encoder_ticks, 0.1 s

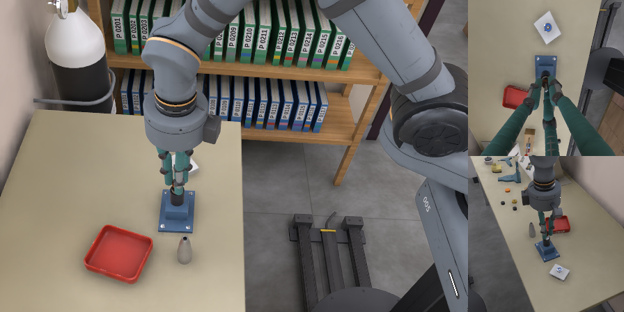R joints 28 -18 39 109 -10 37 -154, 552 -142 102, -1 0 -100, -72 -70 1, 17. Torso joints 721. Camera 511 371 781, -7 -65 -76, -100 0 10
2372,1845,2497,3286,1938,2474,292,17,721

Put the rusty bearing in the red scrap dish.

2372,1844,2473,3285,1933,2498,285,0,722
